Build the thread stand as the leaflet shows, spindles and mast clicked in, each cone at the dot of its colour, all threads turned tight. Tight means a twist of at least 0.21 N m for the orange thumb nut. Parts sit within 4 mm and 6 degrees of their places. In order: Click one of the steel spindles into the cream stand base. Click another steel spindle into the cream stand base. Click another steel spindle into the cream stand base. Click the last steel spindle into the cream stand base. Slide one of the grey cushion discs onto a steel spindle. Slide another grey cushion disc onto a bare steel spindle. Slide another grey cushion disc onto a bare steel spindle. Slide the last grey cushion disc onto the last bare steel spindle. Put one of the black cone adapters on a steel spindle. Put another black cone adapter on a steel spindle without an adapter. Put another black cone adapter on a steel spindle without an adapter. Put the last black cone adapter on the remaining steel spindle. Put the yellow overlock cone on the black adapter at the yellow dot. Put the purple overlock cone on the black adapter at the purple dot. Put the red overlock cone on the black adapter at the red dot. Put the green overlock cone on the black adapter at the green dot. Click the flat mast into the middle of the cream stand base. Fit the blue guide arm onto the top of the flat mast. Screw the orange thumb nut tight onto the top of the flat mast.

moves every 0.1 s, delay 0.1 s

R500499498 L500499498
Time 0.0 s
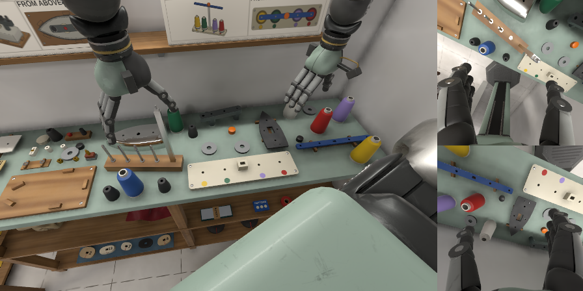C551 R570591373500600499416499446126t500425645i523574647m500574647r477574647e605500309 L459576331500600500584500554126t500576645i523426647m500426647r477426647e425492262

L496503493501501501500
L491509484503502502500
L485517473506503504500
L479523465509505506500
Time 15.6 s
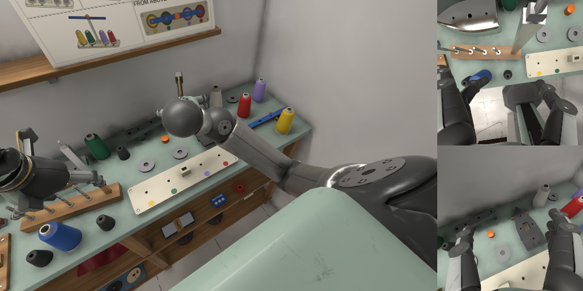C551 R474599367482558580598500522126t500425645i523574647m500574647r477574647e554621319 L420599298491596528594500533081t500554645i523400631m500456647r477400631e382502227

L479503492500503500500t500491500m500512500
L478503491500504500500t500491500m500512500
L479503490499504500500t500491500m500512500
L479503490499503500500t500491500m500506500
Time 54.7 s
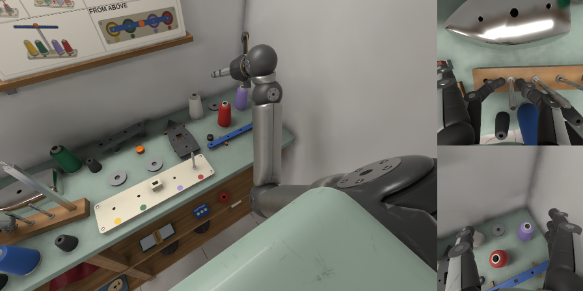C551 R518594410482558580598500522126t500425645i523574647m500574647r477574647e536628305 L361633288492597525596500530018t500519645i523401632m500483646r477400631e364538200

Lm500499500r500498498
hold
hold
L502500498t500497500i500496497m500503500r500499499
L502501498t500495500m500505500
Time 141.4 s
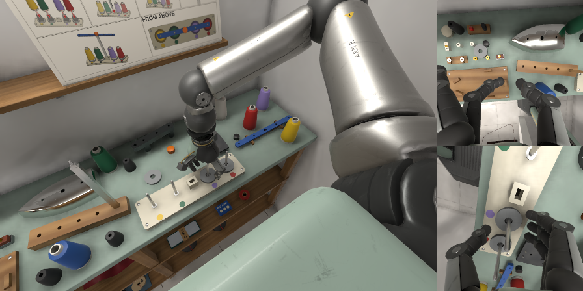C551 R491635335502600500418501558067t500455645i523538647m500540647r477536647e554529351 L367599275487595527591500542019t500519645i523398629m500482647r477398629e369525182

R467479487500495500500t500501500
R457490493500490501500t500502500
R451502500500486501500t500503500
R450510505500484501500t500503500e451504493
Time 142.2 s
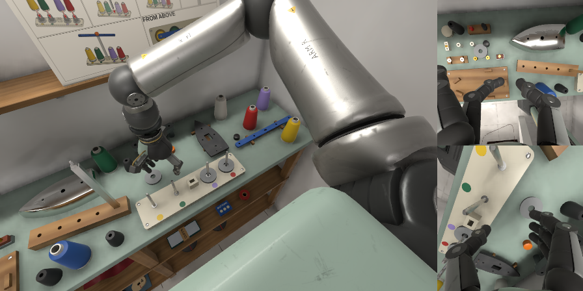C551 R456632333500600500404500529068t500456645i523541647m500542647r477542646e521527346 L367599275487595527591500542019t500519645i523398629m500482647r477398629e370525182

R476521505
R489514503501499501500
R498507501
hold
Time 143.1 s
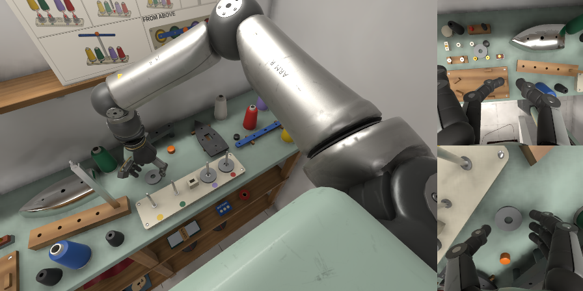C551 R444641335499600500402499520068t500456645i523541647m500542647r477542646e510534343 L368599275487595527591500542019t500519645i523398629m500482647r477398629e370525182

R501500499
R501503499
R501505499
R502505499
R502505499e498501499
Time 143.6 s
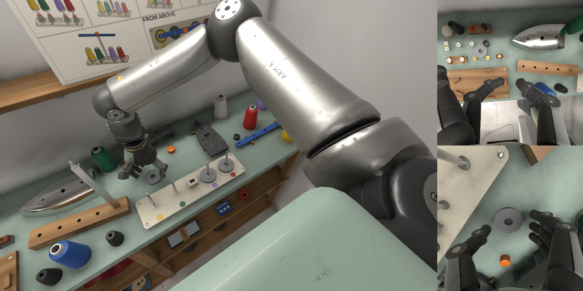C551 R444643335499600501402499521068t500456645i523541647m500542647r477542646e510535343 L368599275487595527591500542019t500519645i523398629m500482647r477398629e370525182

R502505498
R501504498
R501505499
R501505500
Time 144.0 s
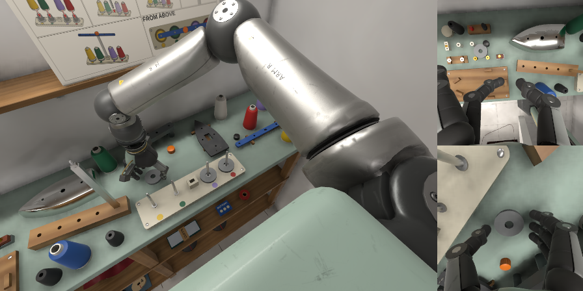C551 R444645335499600501402499521068t500456645i523541647m500542647r477542646e509536343 L368599275487595527591500542019t500519645i523398629m500482647r477398629e370525182

R502503500
R502502500
R501502499
R501503499
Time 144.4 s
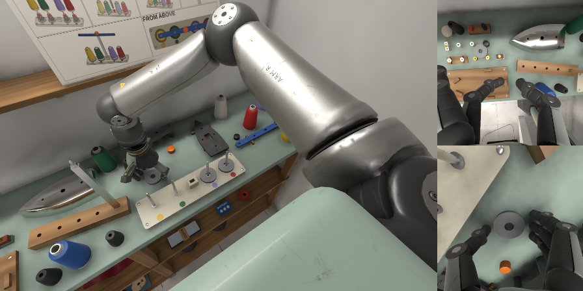C551 R444647335499600500402499521068t500456645i523541647m500542647r477542646e509537343 L368599275487595527591500542019t500519645i523398629m500482647r477398629e370525182

R501503500
R501499500
R502499500i500501500
hold
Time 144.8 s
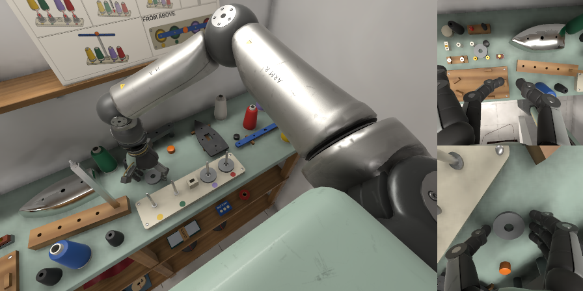C551 R444647335499600500402499520068t500456645i523542647m500542647r477542646e509537343 L368599275487595528591500542019t500519645i523398629m500482647r477398629e370525183

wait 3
Rt500501500i500499500m500499500r500499500
Rt500505500i500495500m500495500r500495500
R501500500
Rt500505500i500495500m500495500r500495500
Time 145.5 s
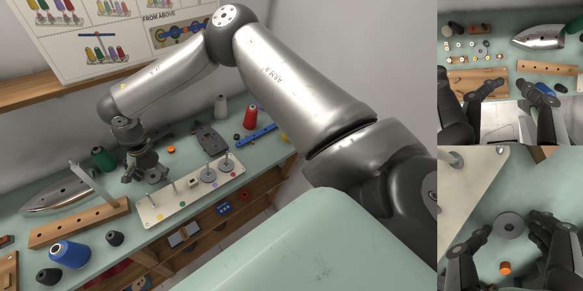C551 R444647335499600500402499521064t500458645i523540647m500539647r477540646e509537343 L368599275487595527591500542019t500519645i523398629m500482647r477398629e370525182

Rt500505500i500495500m500495500r500495500
Rt500505500i500495500m500495500r500495500
Rt500505500i500495500m500495500r500495500
Rt500505500i500495500m500495500r500495500
Rt500505500i500495500m500495500r500495500
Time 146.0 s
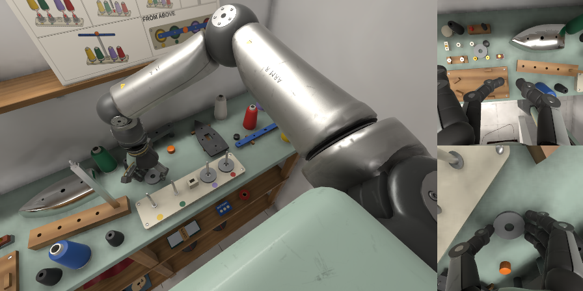C551 R444647335499600500402499521052t500463645i523534647m500533647r477533646e509537343 L368599275487595527591500542019t500519645i523398629m500482647r477398629e370525182

Rt500501500i500495500m500500499r500495500
Ri500495500r500495500
Ri500495500r500495500
Ri500495500r500495500
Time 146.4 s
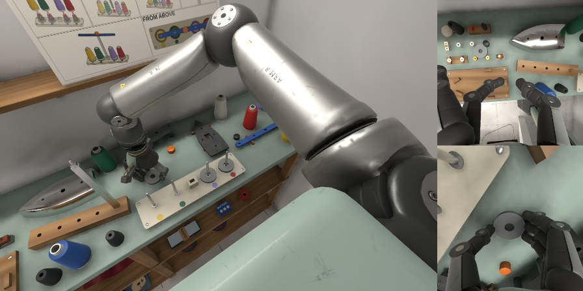C551 R444647335499600500402499521052t500463645i523529647m500533646r477527646e509537343 L368599275487595527591500542019t500519645i523398629m500482647r477398629e370525183

Ri500495500m500501501r500495500
Ri500495500r500495500
Ri500495500r500495500
Ri500495500r500501500
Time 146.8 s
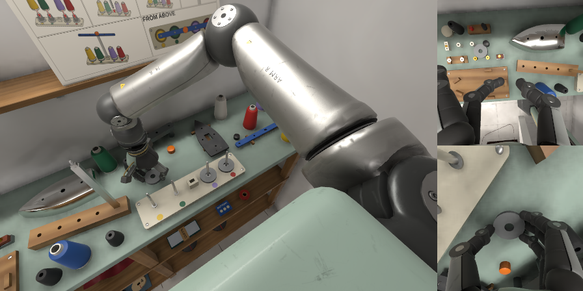C551 R444647335499600500402499521053t500463645i523525647m500534647r477522647e509537343 L368599275487595527591500542019t500519645i523398629m500482647r477398629e370525182

Ri500494500r500501500
Rt500503499i500499499m500498499r500498499
Rt500507499i500497499m500496499r500495499
Rt500511498i500495498m500494499r500493498
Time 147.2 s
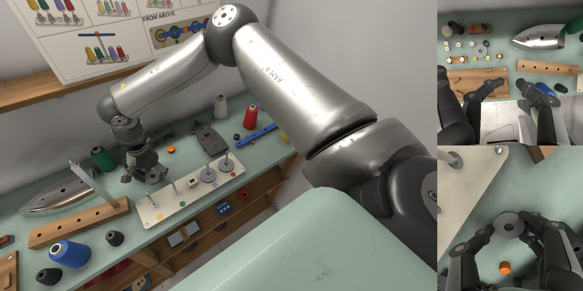C551 R444647335499600500402499521052t500463645i523523647m500533647r477522647e509537343 L368599275487595527591500542019t500519645i523398629m500482647r477398629e370525182

Rt500512498i500493498
Rm500495499
Rr500494499
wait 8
R501494499
R502486499
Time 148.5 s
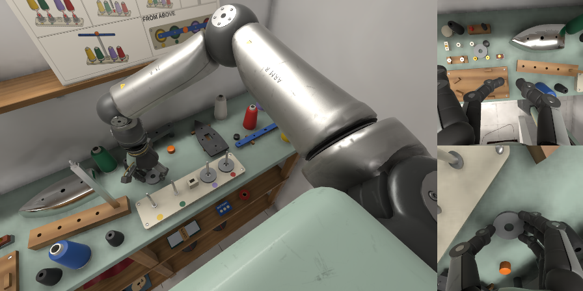C551 R444647335499600500402499521049t500464645i523523646m500531646r477521647e509537343 L368599275487595527591500542019t500519645i523398629m500482647r477398629e370525182

R505475498500501501500
R508466496500503501500
R515460492500504501500
R520458488500505501500e522473502
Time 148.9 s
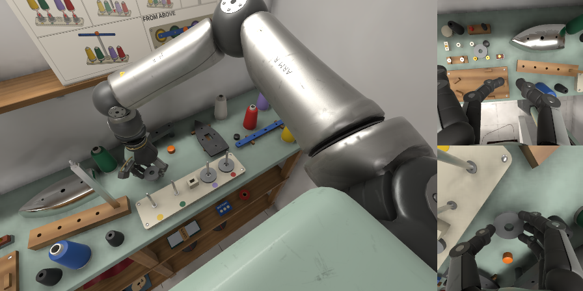C551 R446638334498600501403498522049t500464645i523523646m500531646r477521647e513532343 L368599275487595527591500542019t500519645i523398629m500482647r477398629e370525182

R524459484500506500500e523473501
R526463480500506500500e522477500
R529472477500505499500
R530483476500504498500
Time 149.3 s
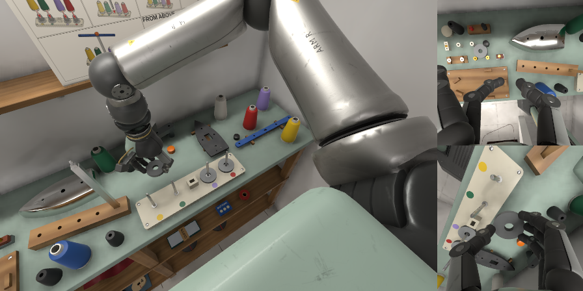C551 R455621328497600502405497530049t500464645i523523646m500531646r477521647e524521344 L368599275487595527591500542019t500519645i523398629m500482647r477398629e370525182

R527496479499503499500
R522505484499502499500
R513508492
R505505497
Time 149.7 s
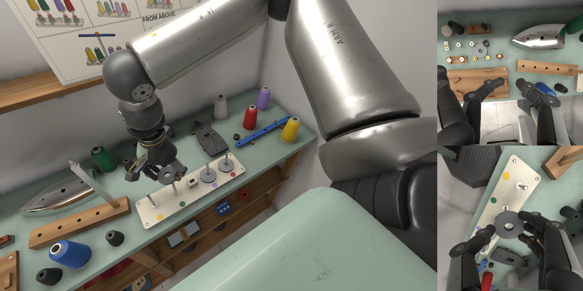C551 R466618319499600502406498535049t500464645i523523646m500531646r477521647e530519346 L367599275487595528591500542019t500519645i523398629m500482647r477398629e370525183

hold
hold
hold
hold
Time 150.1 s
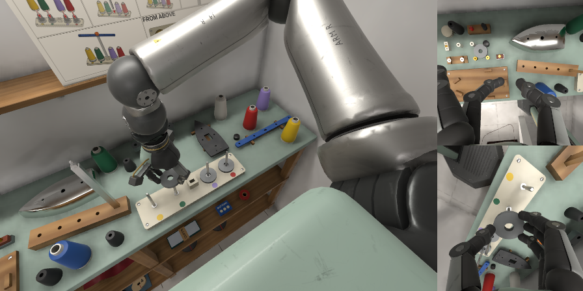C551 R467619319499600501406499535049t500464645i523523646m500531646r477521647e530520346 L367599275487595527591500542019t500519645i523398629m500482647r477398629e370525182

hold
R502507500501500500500
R502515500501500499500
R501521499501500499500e490510501
R501525499i500494499r500493498e490512501
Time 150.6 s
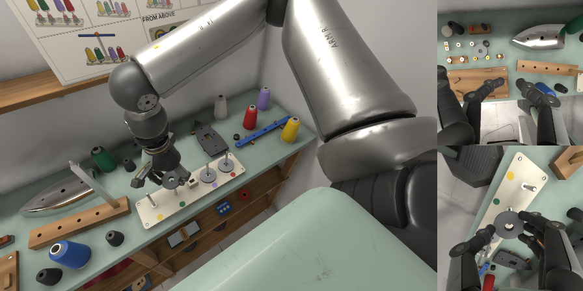C551 R467622319500600502406499535049t500464645i523523646m500531646r477521647e529522346 L367599275487595527591500542019t500519645i523398629m500482647r477398629e370525183

R502527500
R502527500
R502525500
R501523499
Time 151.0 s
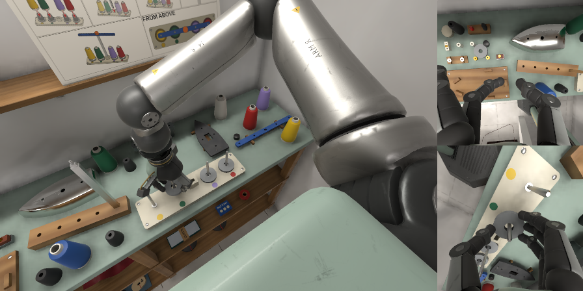C551 R468634319501600503406500535049t500464645i523522647m500531646r477521647e525528347 L367598275487595527591500542019t500519645i523398629m500482647r477398629e370525182

R501517499
R501511500
R502507500
R502504500
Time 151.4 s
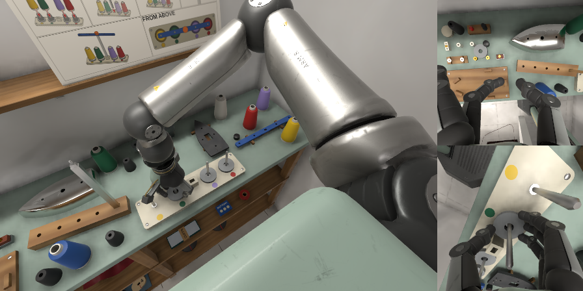C551 R467642319501600503406500535049t500464645i523522647m500531646r477521647e523534348 L367599275487595527591500542019t500519645i523398629m500482647r477398629e370525182

hold
R501500499
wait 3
Rt500506499i500497499m500498500r500496499
R501499500t500499500i500499500m500499500r500499500
Ri500501500m500501500r500501500
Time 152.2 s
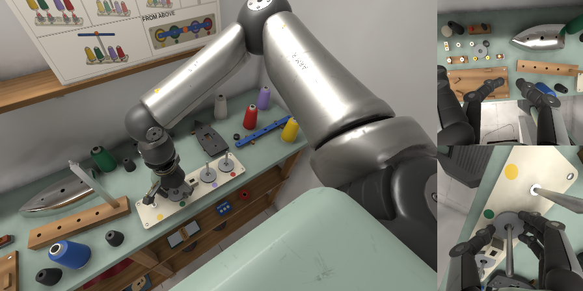C551 R467643319500600503406499535050t500464645i523523647m500532646r477521647e523534348 L367599275487595527591500542019t500519645i523398629m500482647r477398629e370525182

Ri500501500
Rt500499500i500501500m500502500r500501500
Ri500502500r500502500
Rt500495500i500506500m500505500r500506500
R501497500t500492500i500514499m500508500r500513499
R502488499i500516500m500508500r500515500
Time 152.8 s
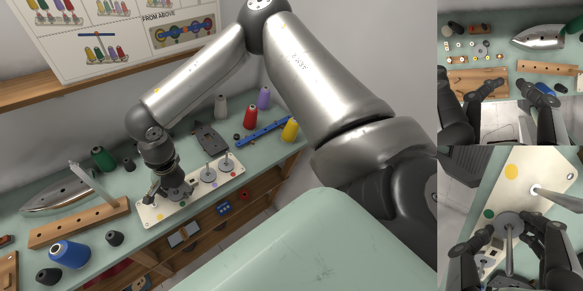C551 R467643319501600503406500535055t500461645i523526647m500534646r477524647e523534348 L367599275487595527591500542019t500519645i523398629m500482647r477398629e370525182

R502477500t500496500i500511500m500504500r500512500e505483498
R504468505t500499500i500505500m500501500e510477497
R507464512500500499500t500501500
R514465522499500498500t500502500
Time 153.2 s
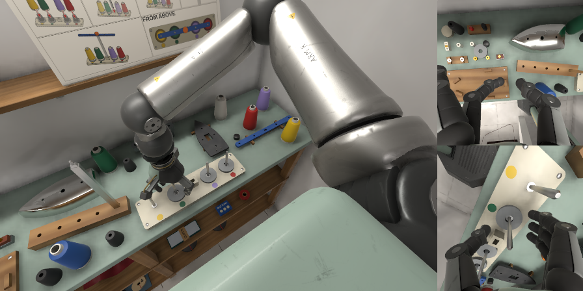C551 R468634320500600503406499535067t500455645i523540647m500540646r477539647e526528347 L368599275487595527591500542019t500519645i523398629m500482647r477398629e370525182

R520466532499500497500t500503500
R526471538499500497500
R529478540500500497500e532487499
R533485541e537492500
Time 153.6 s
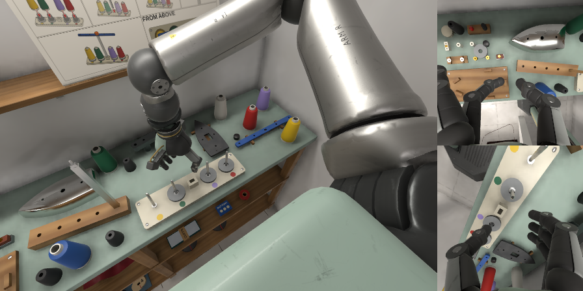C551 R476620332504600502406503535065t500457645i523540647m500540646r477539647e539520348 L367599275487595527591500542019t500519645i523398629m500482647r477398629e370525182

R536491539500500501500e541499500
R540495538501500502500e546503499
R540496537501500503500e545505497
R534495532
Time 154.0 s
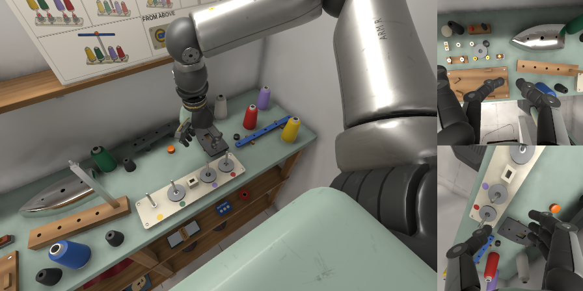C551 R490615349503600502406502535065t500458645i523540647m500540646r477539647e558519347 L367599275487595528591500542019t500519645i523398629m500482647r477398629e370525182

R526495526501500501500
R515497515
R507498507
hold
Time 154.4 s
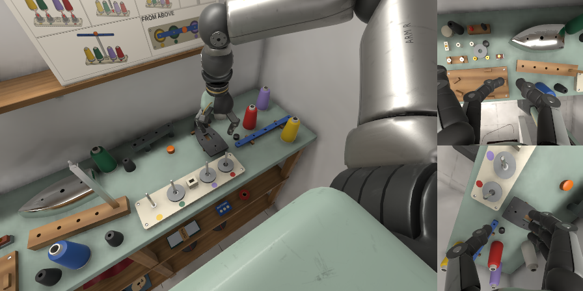C551 R501614361500600503406499535065t500458645i523540647m500540646r477539647e570521346 L367598275487595527591500542019t500519645i523398629m500482647r477398629e369525182

hold
hold
hold
hold
hold
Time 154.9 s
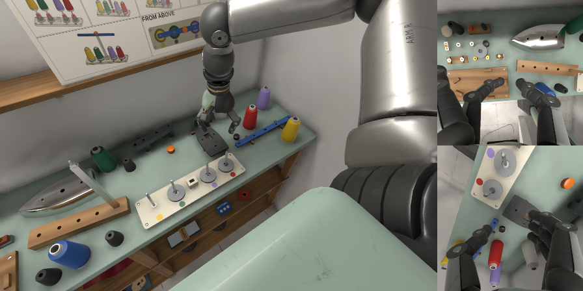C551 R502614362501600503406500535065t500458645i523540647m500540646r477539647e570521346 L367598275487595527591500542019t500519645i523398629m500482647r477398629e369525182

R501500499
Re498497502 L501500499e499495502
Re498494502 Le498493502
Re497493503 Le498491503
R501501500e497494503 Le498491503
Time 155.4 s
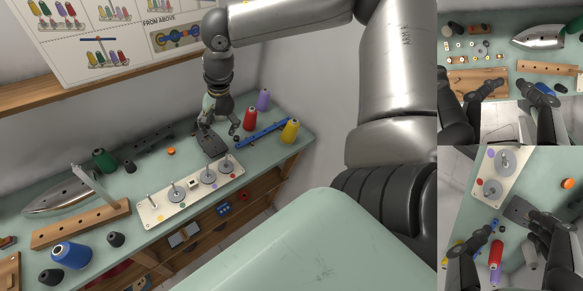C551 R502617361501600503406500535065t500458645i523540647m500540646r477539647e570522346 L367602275487595527591500542019t500519645i523398629m500482647r477398629e369527182

Re496492503 Le498489503
Re496491504 Le498488503
Re496490504 Le498486504
Re496490504 Le498485504
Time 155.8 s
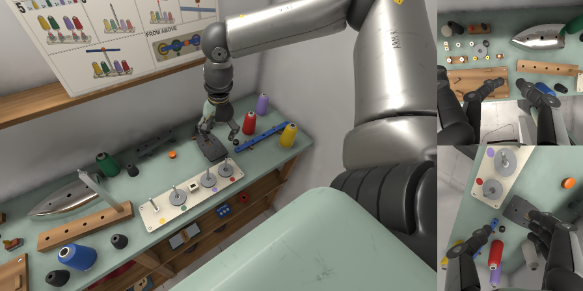C551 R502624362501600503406500535065t500458645i523540647m500540646r477539647e569525347 L367608275487595527591500542019t500519645i523398629m500482647r477398629e369529183

Re496491504 Le498487504
Re496491504 Le497487504
Re495490504 Le497485505
Re495489504 Le498484506
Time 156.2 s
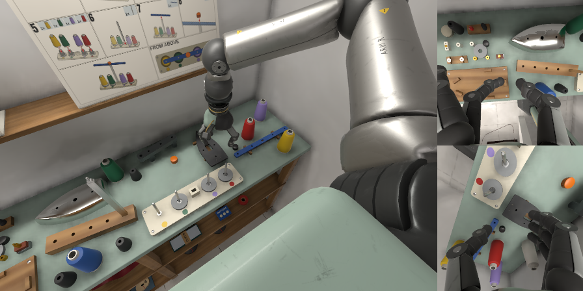C551 R502632362501600503406500535065t500458645i523540647m500540646r477539647e567530349 L367617275487595527591500542019t500519645i523398629m500482647r477398629e368532184

Re495490503 Le498484506
Re495491503 Le498486506
Re495491503 L501499499e498487506
R501499499e495491503 Le498486506
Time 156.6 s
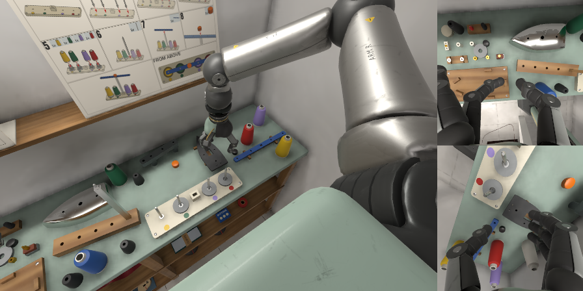C551 R501642362501600503406500535065t500458645i523540647m500540646r477539647e565533350 L367626275487595527591500542019t500519645i523398629m500482647r477398629e367533186

Re495491503 L501498499e498486506
Re495492503 Le498487506
R501498499
Re497496501 L501499499e499494504
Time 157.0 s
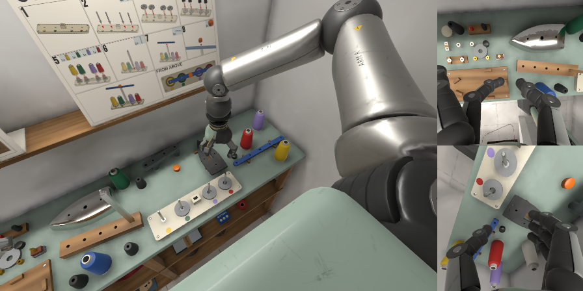C551 R502648361501600503406500535065t500458645i523540647m500540646r477539647e564537351 L367633275487595527591500542019t500519645i523398629m500482647r477398629e366536187

Le499496503
hold
hold
hold
